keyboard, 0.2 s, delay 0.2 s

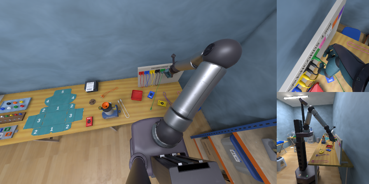R 235 672 611, -64 71 30, 76 54 35, 12, tips 17 28 107, 18 66 108, 6 44 73, -10 41 63, -22 39 57. Base. Camera 901, 0 86 51, 100 0 0

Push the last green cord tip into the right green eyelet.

> d11 r6 s32 k4 e3 l2 x2 little 1 0 1
